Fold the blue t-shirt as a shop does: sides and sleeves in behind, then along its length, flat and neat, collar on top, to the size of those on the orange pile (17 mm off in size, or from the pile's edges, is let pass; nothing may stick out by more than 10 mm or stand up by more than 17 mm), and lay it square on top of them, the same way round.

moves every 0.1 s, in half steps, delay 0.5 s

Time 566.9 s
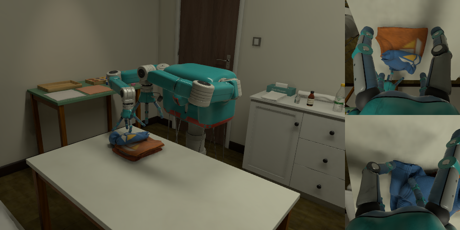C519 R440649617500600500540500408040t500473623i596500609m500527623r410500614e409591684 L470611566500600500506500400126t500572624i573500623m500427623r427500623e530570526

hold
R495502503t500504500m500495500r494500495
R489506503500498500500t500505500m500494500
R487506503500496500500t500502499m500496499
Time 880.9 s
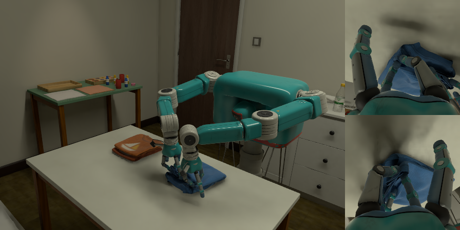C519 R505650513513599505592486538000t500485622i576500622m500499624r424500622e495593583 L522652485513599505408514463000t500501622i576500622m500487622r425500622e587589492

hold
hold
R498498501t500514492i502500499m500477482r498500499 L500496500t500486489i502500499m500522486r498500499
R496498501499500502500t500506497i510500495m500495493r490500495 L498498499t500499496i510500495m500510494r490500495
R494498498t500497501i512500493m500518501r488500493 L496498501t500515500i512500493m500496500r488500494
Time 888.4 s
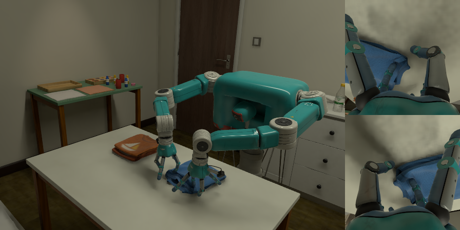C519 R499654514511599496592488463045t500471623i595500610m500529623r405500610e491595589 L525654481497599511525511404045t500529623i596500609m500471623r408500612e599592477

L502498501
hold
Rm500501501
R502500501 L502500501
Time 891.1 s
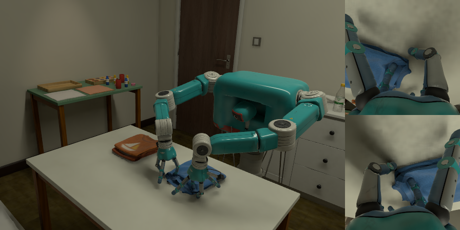C519 R500657513514599494592485464035t500476623i595500610m500524623r405500610e492598589 L525658483497599512526512404035t500523623i596500609m500475623r408500612e599594478

R506506500498500493500t500505500m500497501 L500504506506500500500t500495500m500503501
R509506498t500505500i501500499m500497501 L500504506508500502500t500495500m500503501
R509506498t500505500m500497501r499500499 L501504504510500503500t500495500m500503501
Rt500505500m500497501 Lt500495500m500503501
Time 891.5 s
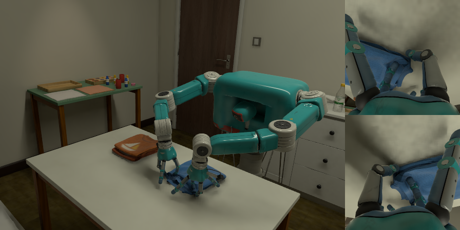C519 R501657513518598493591481464024t500483623i595500610m500520622r405500610e492599589 L525658484495599515526516405023t500517623i596500609m500480622r408500612e599594478

Rt500506500m500497501 Lt500495500m500503501
Rt500506499m500501500 Lt500494500m500504501
Rt500506497m500495498 L501506502t500494499m500499500
Rt500514491i499500500m500482490r501500500 Lt500493499
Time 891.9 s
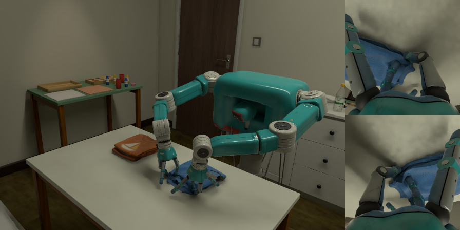C519 R502657513522597491590476464015t500488623i595500610m500516622r405500610e492600590 L524658485494598521526521406012t500511623i596500609m500485622r408500612e599595478

Rt500521485i497500502m500472482r503500502 Lt500493496m500508497
Rt500521484i495500504m500470479r505500504 Lt500486491i497500502m500520490r498500498
Ri495500503m500472480r505500504 Lt500480484i495500504m500530480r501500501
Ri497500502r503500502 Lt500479483i495500504m500531477r503500503
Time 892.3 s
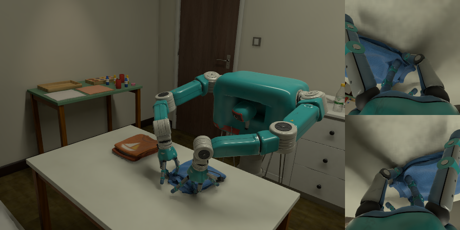C519 R502657512522597491590476464010t500491625i594500610m500514623r406500610e492600590 L524658485493597523526524406007t500507624i596500609m500487623r408500612e600596478

Ri498500501r502500501 L502506499i495500504r504500503
Rr502500501 Li495500504m500530478r504500503
Ri501500499r503500502 Lt500480484i494500504r504500503
Rr505500503 Li494500504
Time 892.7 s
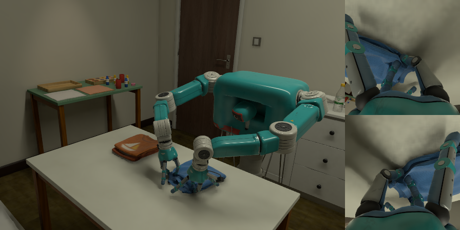C519 R503657512522597491590476464003t500495622i589500614m500511621r411500614e492600590 L524658486493597524526524406002t500503623i595500609m500488623r408500612e600596478

R499504502 L502504499i494500504
R499502502499496502500r502500501 L502502499i494500503
R499500502499494502500r502500501 L502498499i494500503
R499496502498492501500r502500501 L502496499
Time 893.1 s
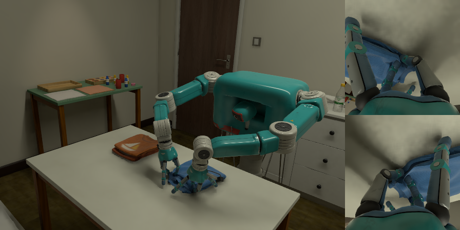C519 R503657512522597491590476464002t500495622i582500619m500511621r415500617e492600590 L524658486493597524526524406000t500502623i589500614m500489622r412500615e600596478

R499492502498490501500 L502492501i495500502
R501490504498488501500r502500501 L504488501499500502500
R501486502497486503500m500473481 L504486501
R502484501495486503500 L502484501
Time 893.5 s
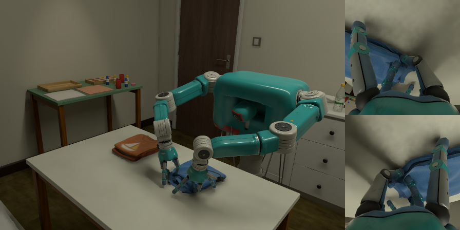C519 R503657512522597491591476465002t500495622i580500620m500511621r419500620e492600590 L524658486493597524526524406000t500503622i583500619m500489622r415500617e600596478

R501484502496484501500r501500500 L501482502
R501484502495482503500 L501482502498502501500
R503482503493480504500r501500500 L504482501497504503500
R503482503493476504500r503500501 L504482501498506506500
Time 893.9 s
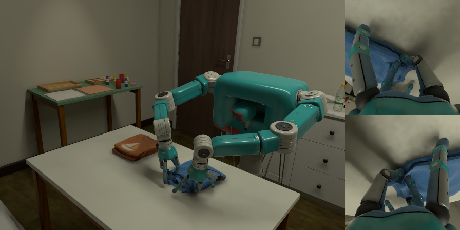C519 R503656512522597491593476472002t500495622i580500620m500511621r421500620e491599590 L525656486493597523525524406000t500503623i577500621m500489622r415500618e600595477

R503482503493474504500 L503482503498506506500
R503482503491474504500r502500501 L503484503498506506500
R503482503491474504500 L503482503498508506500
R503482503493474504500 L503482503499508504500
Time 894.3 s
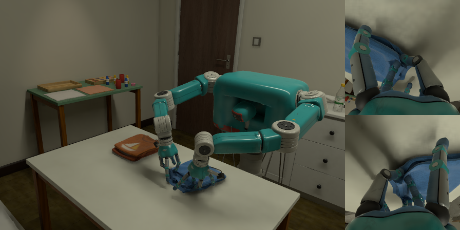C519 R503654513522597490596477483002t500495622i580500620m500511621r422500621e490598591 L525654486493597523525524406000t500503623i576500621m500489622r415500618e601594476

R503482503493474504500 L504484501499506504500
R505484504493476504500 L503484503499506504500
R503486505493480504500 L503486503499504504500
R503488503495484503500 L503488503499504504500
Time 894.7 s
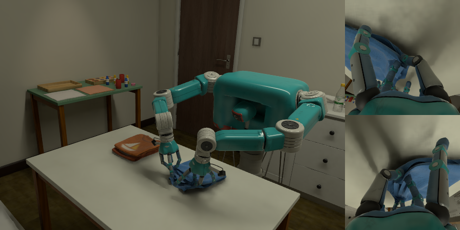C519 R503650513521597488598480502002t500495622i580500620m500510621r424500622e489597593 L525650486490597522520523405000t500503623i576500621m500489622r415500618e603592474

R503490503496488501500 L504490501
R504492501498492501500 L502492501499502502500
R501494502499496502500 L501494502
hold
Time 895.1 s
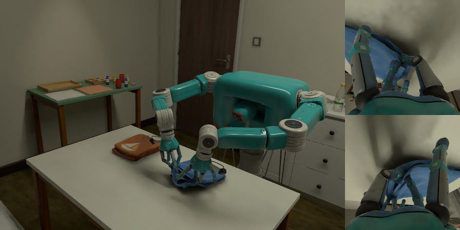C519 R504647513520597486596484525002t500495622i580500620m500510621r425500622e488596594 L526647486488597521514523404000t500503623i576500621m500489622r415500618e605591472

hold
hold
hold
hold
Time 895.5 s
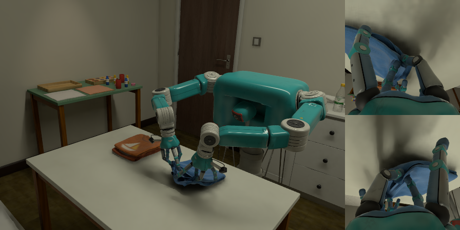C519 R504645514520597484593486534001t500495622i580500620m500510621r425500622e487595595 L526645486486597521511523403000t500503623i576500621m500489622r415500618e606590471

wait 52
R502494501498496499500 L501494502500502500500
R501492502498494499500 L501492502499504502500
R503490503498492501500 L503488503499506504500
R505486504498490501500 L505486504499506504500
R505482505496488501500 L505484504499508504500
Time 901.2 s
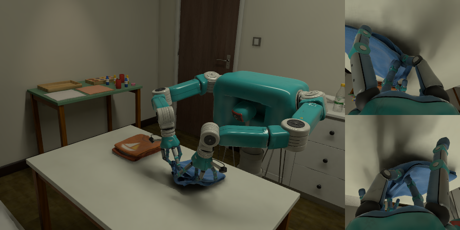C519 R504645514520597485593487535001t500495622i581500620m500510621r425500622e487595595 L526645486486597521511523403000t500503623i576500621m500489622r415500618e606590471

R505482505495488503500e493488509 L507482506499510504500
R507482506495486503500 L509480507499510504500
R509478507495482503500 L508478508499510504500
R508478508495482503500 L508478508499512504500
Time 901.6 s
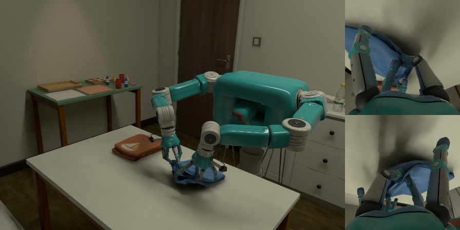C519 R504644514520597484591488540001t500495622i581500620m500510621r425500622e487595595 L526644487485597521507522403000t500503623i576500621m500489622r415500618e607590471

R506478508494484500500 L508478508499512504500
R508478508494482500500 L508476508498512506500
R510478509495482503500 L510476509498512506500
R510476509495484503500 L510476509498512506500
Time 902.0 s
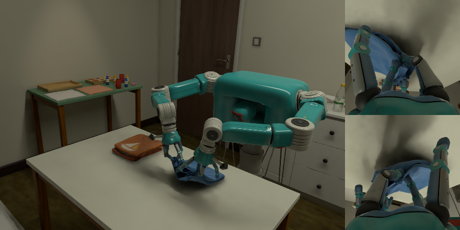C519 R505640515520596483587491549001t500495622i581500620m500510621r425500622e486593597 L528640488484596522500522402000t500503623i576500621m500489622r415500618e609588469

R510476509495484503500 L510476509499512504500
R510476509496488501500 L509476511499512504500
R509476511496492499500 L511476511498512506500
R511474511498494499500 L513476512496512505500
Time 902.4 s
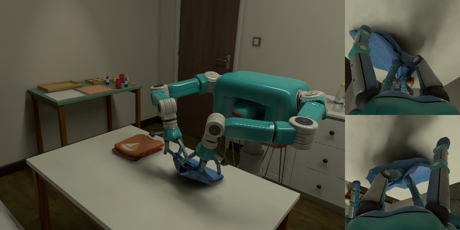C519 R507636517522596481579494561001t500495622i581500620m500510621r425500622e485591599 L529636490482596522490521403000t500503623i576500621m500489622r415500618e610586468

R513474512498496501500 L513474514496512505500
R513474512498496501500 L513474514498512506500
R513474514498494501500 L515474514499512504500
R515474514498494499500 L515474514499512504500
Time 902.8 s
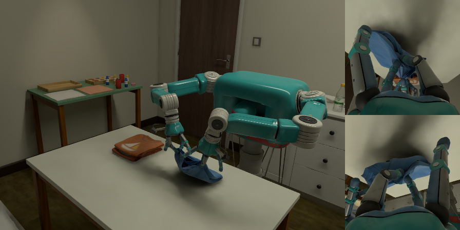C519 R509631518522595480573498569001t500495622i581500620m500510621r425500622e484590600 L531631492481595523481519404000t500503623i576500621m500489622r415500618e612585466

R515476514496494499500 L515474514498512506500
R513476512 L513474514496512505500
R513474512498496501500 L513474514497512503500
R511474513498494501500 L513476514499510504500
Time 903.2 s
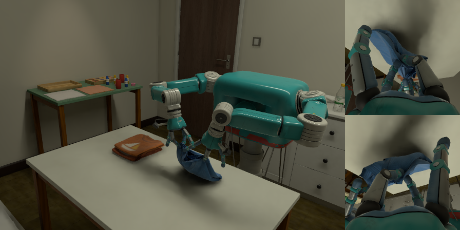C519 R511626521522595479570499571001t500495622i582500620m500510621r425500622e483588602 L534626494479595523471516406000t500503623i576500621m500490622r415500618e615583465

R511476511 L513476512499508504500
R512478510498498499500 L514476510499506502500
R511478511 L511478511499504502500
R511478511 L511478511499504502500
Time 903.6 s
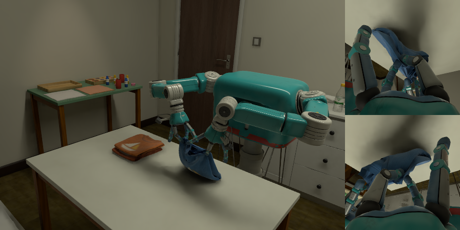C519 R514621523523595477567501574001t500495622i582500620m500510621r425500622e482586604 L537621497478595523462513408000t500503623i576500621m500490622r415500618e617580464

R512478510500498500500 L511478511
R512478510 L512478510499502502500
R509478511 L511478511499504502500
R510480509498500499500 L511478511
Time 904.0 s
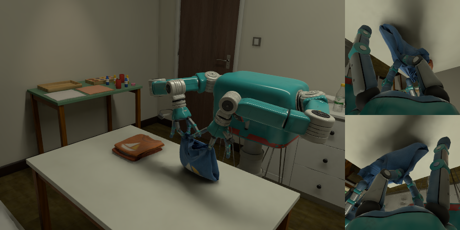C519 R516617526524594476566503575001t500495622i582500619m500510621r425500622e481584605 L539617499477594524457512411000t500503623i576500621m500490622r415500618e619578463

R510480509 L510480509500502500500
R508478508e499484502 L508480508499504502500
R507478506501498498500e499484504 L508478508
R507478506 L509478507
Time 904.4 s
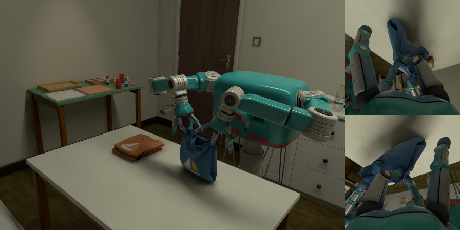C519 R518612528524594477565503576001t500495622i582500619m500510621r425500622e481582606 L541613502476594524455511411000t500503623i576500621m500490622r415500618e620576462

R507478506 L507478506500502500500
R507478506 L507478506
R505476505 L505476505
R505476505498500501500 L505476505
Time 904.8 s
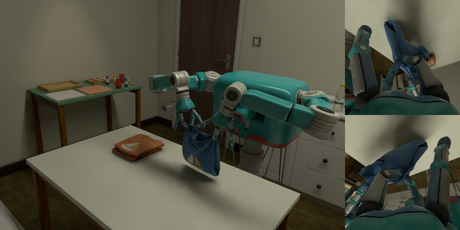C519 R520608529524594476565503576001t500495622i582500619m500510621r425500622e481580607 L543609504476594524452510413000t500503623i576500621m500490622r415500618e621574462

R505476504 L505476504
R505478504500500500500 L505478504
R505480504 L505480504
R503482503 L503482503
